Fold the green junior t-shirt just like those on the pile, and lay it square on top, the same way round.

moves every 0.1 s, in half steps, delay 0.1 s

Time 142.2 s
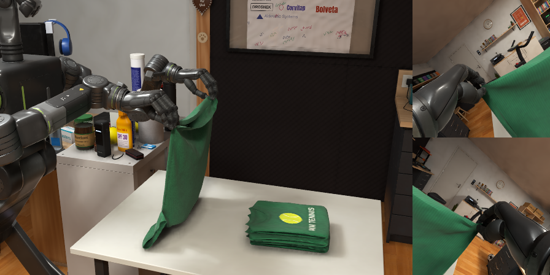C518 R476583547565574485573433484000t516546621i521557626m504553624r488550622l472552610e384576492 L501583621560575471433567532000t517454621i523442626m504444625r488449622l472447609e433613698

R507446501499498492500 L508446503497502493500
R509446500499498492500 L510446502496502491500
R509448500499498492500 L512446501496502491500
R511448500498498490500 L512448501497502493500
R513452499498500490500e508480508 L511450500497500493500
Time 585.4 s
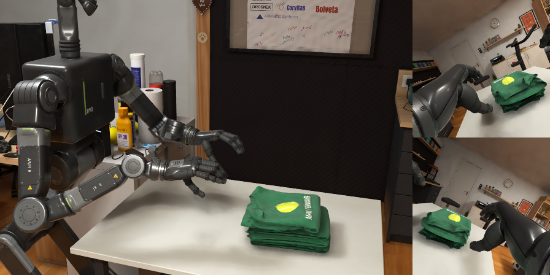C518 R501631552572569506569430482079t515500624i521594626m504594625r487594622l472595607e380648537 L515631604559570460431570518081t515501625i521405626m504405626r487405622l473405607e455639703

R476472500501500502500t500497500i500503500m500503500r500503500l500502499 L484472514501500502500m500496500r500496500e510488513
R478474501t500493500i500504500m500507500r500507500l500505498 L484474514502502504500t500505499i500495499m500494499r500494500l499494497
R480476500502502504500t500497500i500503500m500503500r500503500l499505498 L486476513502502504500t500503499i500496499m500495500r500495500l499494497
R482478499t500495499i500505499m500506500r500505500l499506497 L488478512t500504499i500496499r500496500
R482478499501500502500t500498500m500502500r500502500l500502499 L490480511499500503500t500502499
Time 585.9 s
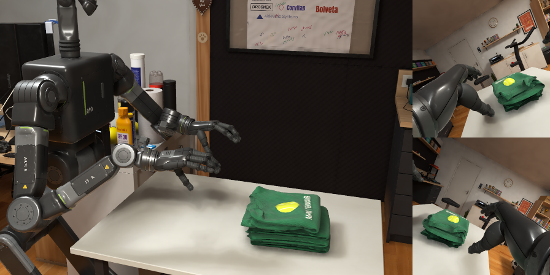C518 R495626552570571506571432481094t515492624i521601626m504601625r487602622l472600604e378647535 L511625607558571460429568519096t515508624i521398625m504398625r488397622l473401605e457636706

R485480500501500502500t501496499i500504499m500504500r500505500l500503498 L489482509t500503499i500498499m500497500r500497500l499496498
R487484499 L489484509501500502500
R491488500 L494488507l500498499
Rt500499500 L499494503i500499500
hold
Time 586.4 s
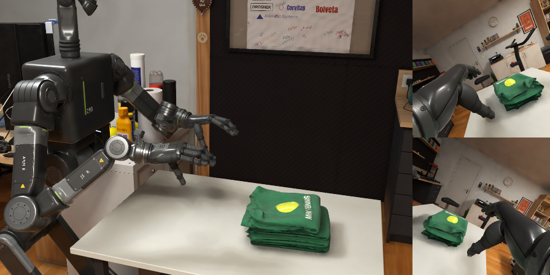C518 R491621552569572506571433480096t515488623i521606624m504606626r487607622l473602604e378645533 L509621610557572460428567519096t515512623i521394624m503394625r488393622l472396602e458635707

hold
hold
hold
R502498499
hold
hold
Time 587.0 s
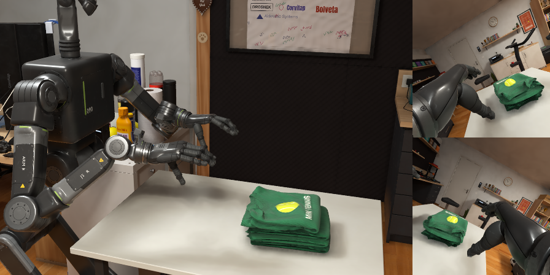C518 R492621552569572506571433480096t515488623i521606624m504606626r487607622l473602604e378645532 L509621610557572460428567519096t515512623i521394624m503394625r488393622l472396602e458635706

hold
hold
hold
hold
hold
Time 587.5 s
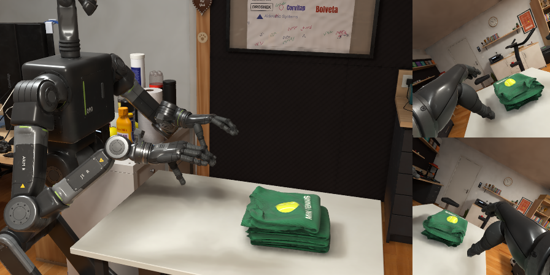C518 R492621552569572506571433480096t515488623i521606624m504606626r487607622l473602604e378645532 L509621610556572460428567519096t515512623i521394624m503394625r488393622l472396602e458635706

hold
hold
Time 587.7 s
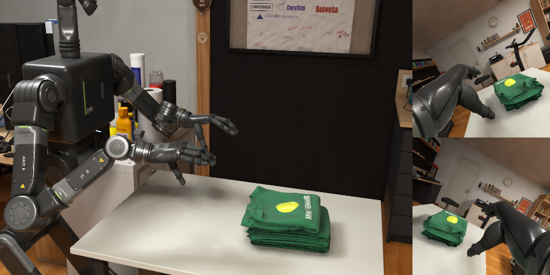C518 R492621552569572506571433480096t515488623i521606624m504606626r487607622l473602604e378645532 L509621610556572460428567519096t515512623i521394624m503394625r488393622l472396602e458635706

hold
hold
hold
hold
hold
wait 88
done
